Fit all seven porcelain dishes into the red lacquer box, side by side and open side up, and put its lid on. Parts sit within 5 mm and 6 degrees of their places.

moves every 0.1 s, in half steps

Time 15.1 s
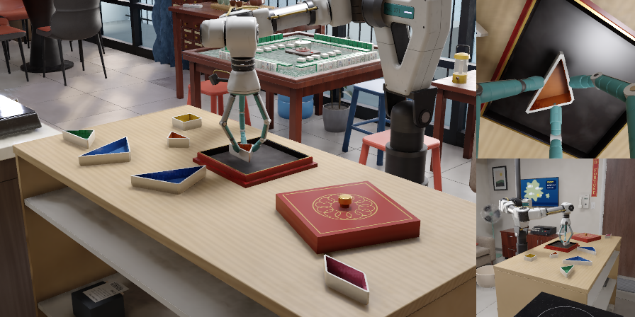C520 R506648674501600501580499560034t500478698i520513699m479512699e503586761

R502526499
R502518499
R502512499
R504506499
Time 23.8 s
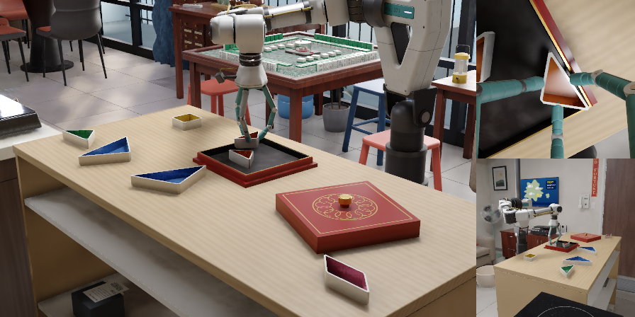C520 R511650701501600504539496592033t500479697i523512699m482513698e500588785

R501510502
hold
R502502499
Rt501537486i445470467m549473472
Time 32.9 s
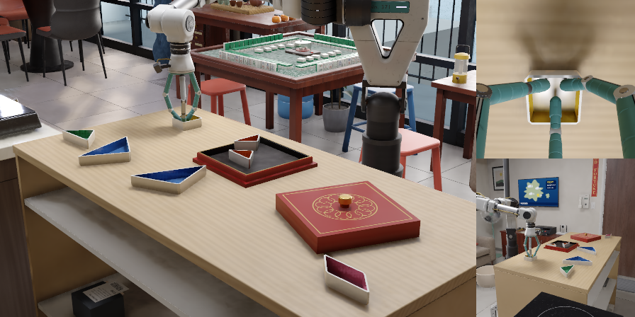C520 R460655759500600500486500599013t500486699i510506699m489506699e492562841

Rt500503499i496498499m504498499
Rt500494503i508505503m493505503
Rt500481503i517511503m483511503
Ri516510502m484510502
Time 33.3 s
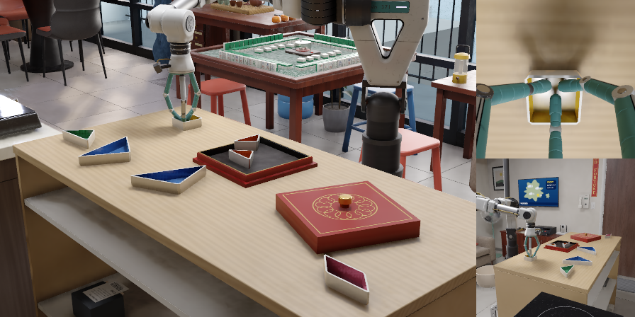C520 R460655759500600500485500599018t500483699i513507699m487507699e492562841

Rm484509501
Ri508504500m485509500
Rt500497500i510506501
Rt500495500i513508501m485509499
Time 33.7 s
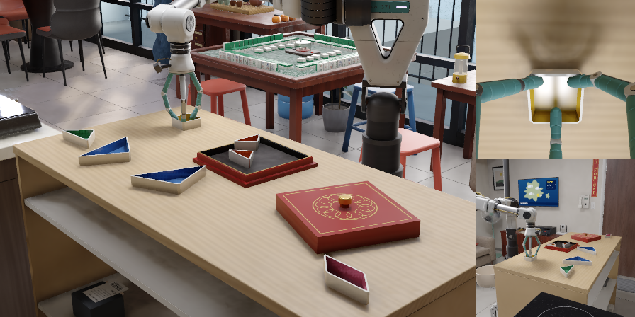C520 R460654759500600500485500599040t500476699i520512698m473516699e492562841

Rt500492501i515509502m480510500
Rt500490502i517509503m476511501
Rt500486503i517508504m475512502
Rt500484503i517507504m475511501
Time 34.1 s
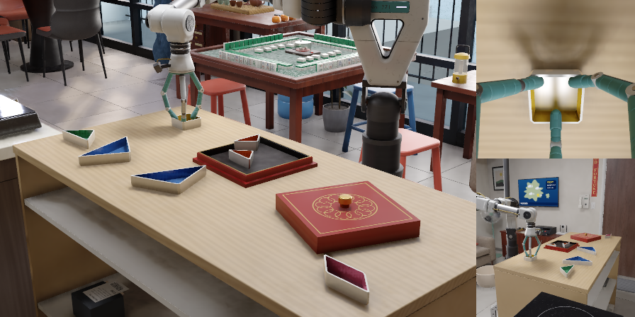C520 R460654759500600501485499599041t500476699i521513698m471517697e491562840

hold
hold
R503466497
R509432490500504500500
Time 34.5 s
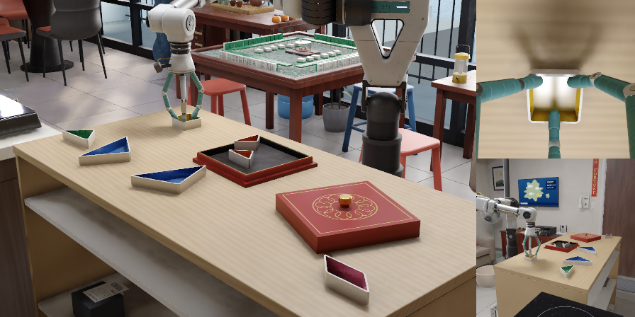C520 R460654759500600501485499599042t500475700i520512699m470515697e492562841

R527406459500514500500e488496486
R548402427500526500500e467504460
R568428389499536498500
R580460367500544500500
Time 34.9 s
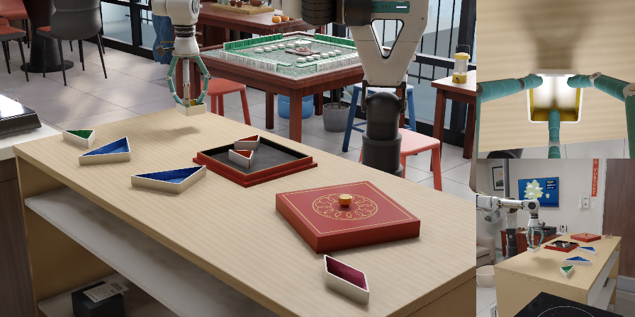C520 R466639750500600500497500600042t500475700i520512699m471515697e488562836

R588484355500550500500
R591494351500554500500
R593496351499556498500
R593498351499558498500
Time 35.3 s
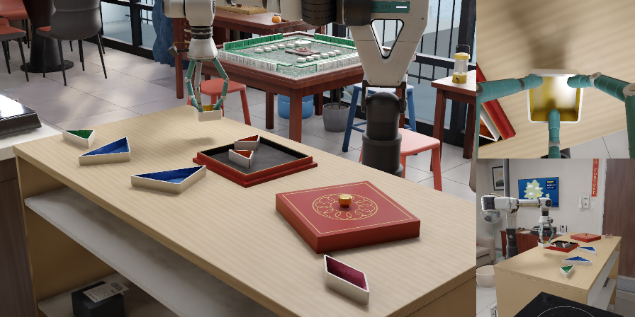C520 R479638726500600500525500597042t500475700i520512699m470515697e475565815

R593498351499556498500
R592498353499552498500
R585498363500544500500
R578502378498536501500e490532357
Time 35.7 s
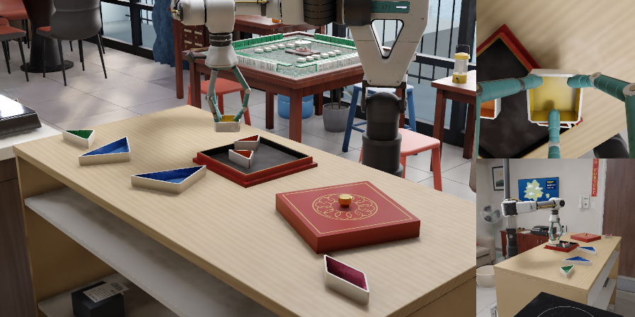C520 R494638702501600501552499585042t500475700i520512699m470515697e468573786

R562510406498524501500e499520390
R545518435
R526514464
hold
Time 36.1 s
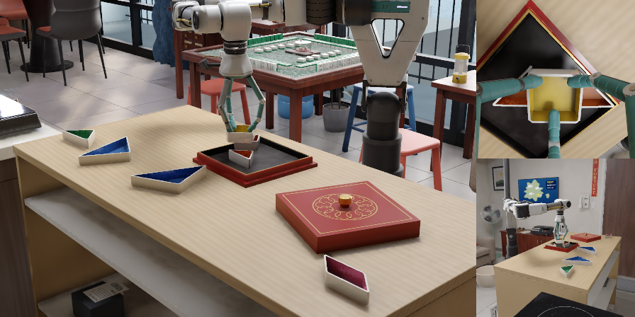C520 R502641689501600500561499579042t500475700i520512699m470515697e468576770

R505500496
hold
hold
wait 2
R504496505
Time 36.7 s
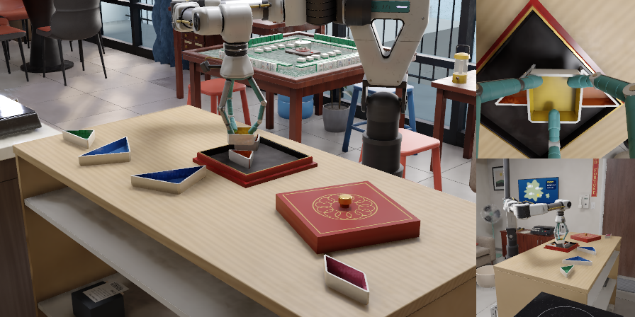C520 R502641688501600500561500579042t500475700i520512699m470515697e468576770

hold
hold
hold
hold
R503508503503500501500
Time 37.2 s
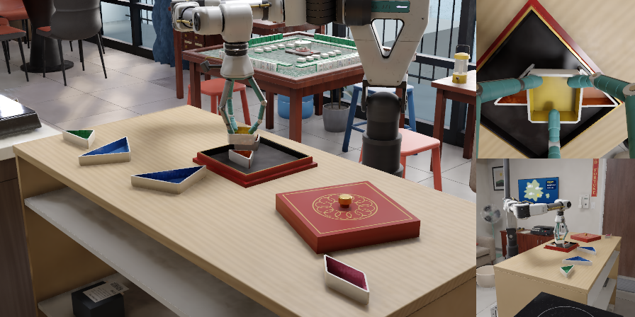C520 R502641688501600500561500579042t500475700i520512699m470515697e468576770

R504516505503498501500
R504524505
R503526503
R501530504
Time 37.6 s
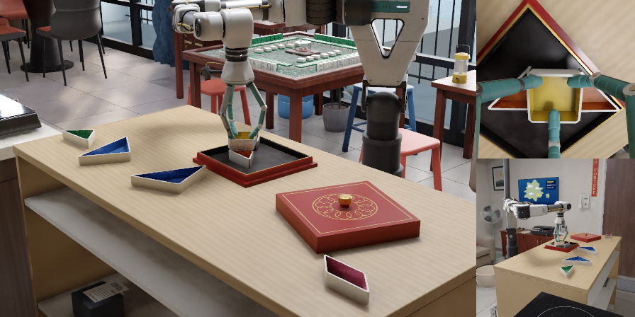C520 R502645689500600501560499580042t500475700i520512699m470515697e468577770

R501532502
R501530502
R503526503
R503518503
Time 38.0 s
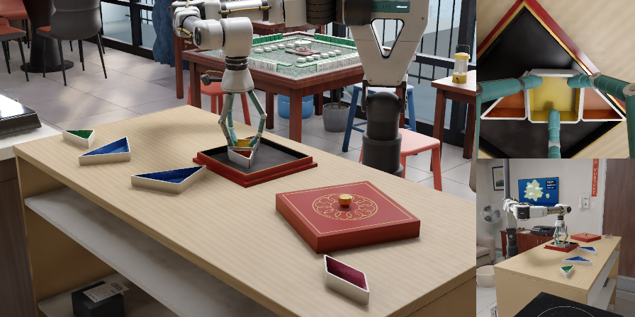C520 R502651689500600501560499580042t500475700i520512699m470515697e468578770

R503510503
hold
R503500501
hold
R503498501t500498500i506503501m491510504
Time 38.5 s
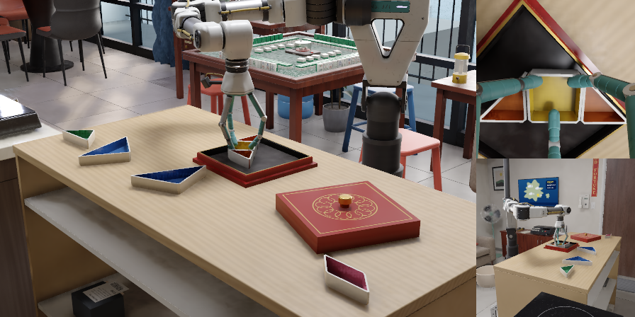C520 R502652689500600501560499580042t500475700i520512699m471515697e468579770

Rt500497500i509504501m490512503
Rt500495500i511505502m489515503
Rt500501500i502499502m511498503
Rt500502501i499496503m511498504
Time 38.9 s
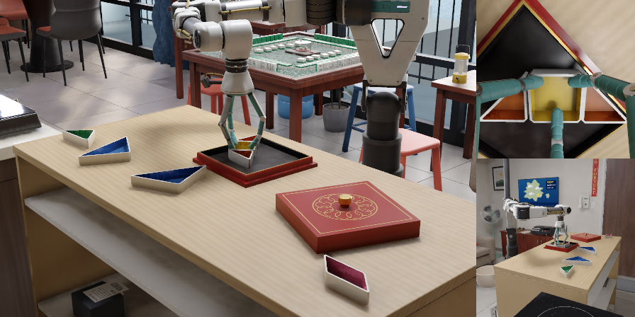C520 R502652689501600501560499580039t500476699i521512700m476518701e468579770

Rt500504502i496493503
Rt500502501i493493501
R503498501i494497499
Rt500499499i499502498
